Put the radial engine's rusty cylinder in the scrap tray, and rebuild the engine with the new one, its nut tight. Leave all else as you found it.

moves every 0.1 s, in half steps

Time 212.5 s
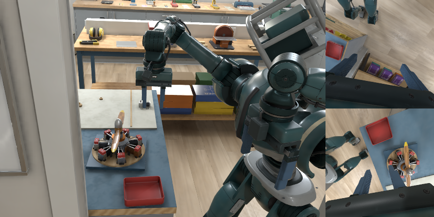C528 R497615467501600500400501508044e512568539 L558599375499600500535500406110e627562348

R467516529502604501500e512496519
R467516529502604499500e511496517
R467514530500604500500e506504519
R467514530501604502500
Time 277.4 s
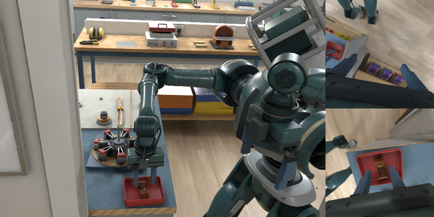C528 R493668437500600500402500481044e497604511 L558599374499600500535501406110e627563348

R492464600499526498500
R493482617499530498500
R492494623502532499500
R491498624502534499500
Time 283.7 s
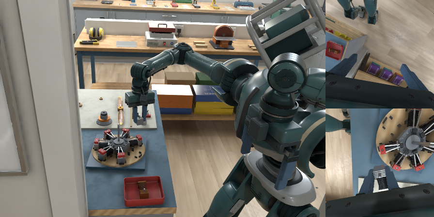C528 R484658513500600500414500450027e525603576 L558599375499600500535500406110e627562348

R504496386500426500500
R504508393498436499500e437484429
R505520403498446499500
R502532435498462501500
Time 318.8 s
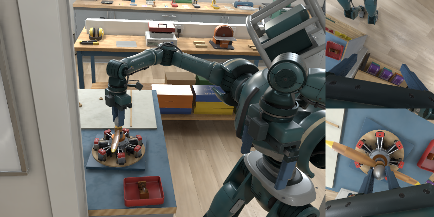C528 R465649496500600500565500424029e509599556 L558599375499600500535500406110e627562348

hold
hold
R500500500
hold
R500500500500508500500
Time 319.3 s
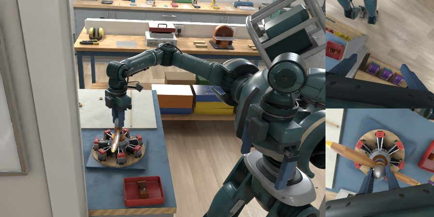C528 R465651496500600500565500424029e508599556 L558599375499600500535500406110e627562348

R500500500500548500500
R500500500500592500500
R500500500500612500500
R498500501500616500500e499490496
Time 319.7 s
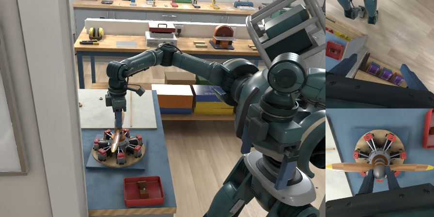C528 R465651496500600500514500401029e509599556 L558599375499600500535500406110e627562348

R498500501500616500500
R498500501500616500500
R498500501500618500500
R498500501500618500500
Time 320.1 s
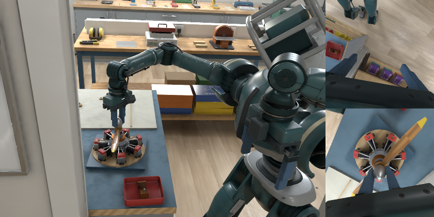C528 R465651496500600500433500426029e509598556 L558599375499600500535500406110e627562348

R498500501499616498500e499490496
R498500501499616498500
R499500502502616499500
R499500502502616499500
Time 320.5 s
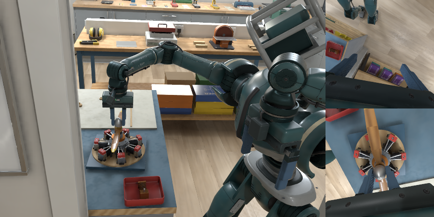C528 R465651496500600499400500504029e509597557 L558599375499600500535500406110e627562348

R501500502501618498500
R501500502499618498500
R501500502499616498500e502488499
R501500502499616498500
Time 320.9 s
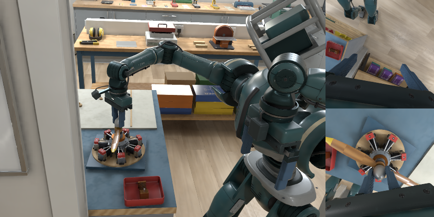C528 R465651496499600500439500579029e509596557 L558599375499600500535500406110e627562348

R501500502499618498500
R501500502499618498500
R501500502499616498500
R501500502499616498500
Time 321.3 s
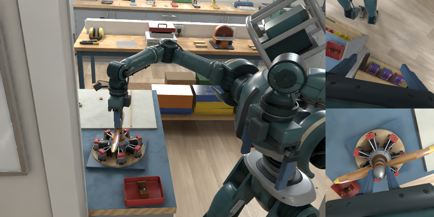C528 R465651496499600500522501597029e509595556 L558599375499600500535501406110e627562348

R500500500499616498500e502490499
R500500500499618498500
R500500500502618499500
R500500500502616499500
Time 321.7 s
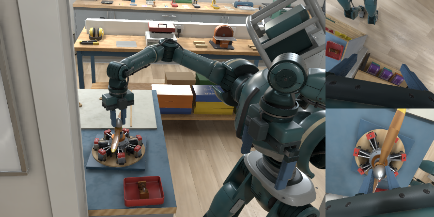C528 R465651496499600500589501545029e509594556 L558599375499600500535500406110e627562348

R500500500499616498500
R500500500501608498500e501490498
R500500500501568498500
hold
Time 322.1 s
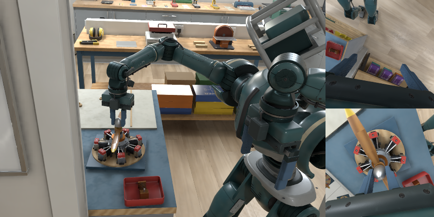C528 R465651495500600500597500475029e509592556 L558599375499600500535500406110e627562348

R500500500499504498500
hold
R500500500500500500514
R500500500500500500507
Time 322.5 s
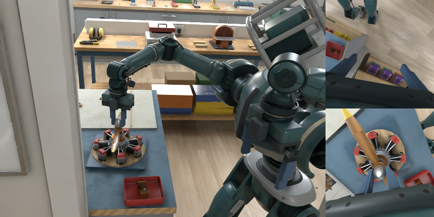C528 R465651495499600500596501473034e509592556 L558599375499600500535500406110e627562348

hold
hold
R500500500499492498500
R500500500499454498500
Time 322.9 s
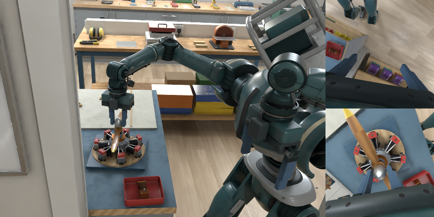C528 R465651495500600500598500480036e509593556 L558599375499600500535500406110e627562348

R500500500500414500500
R500500500500394500500
R500500500498390501500
R500500500498390501500e501500502
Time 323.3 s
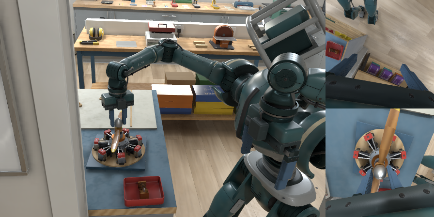C528 R465651496500600500584500555036e509594556 L558599375499600500535500406110e627562348

R501502502500390500500
R500500500500388500500
R500500500500388500500
R500498500498390501500
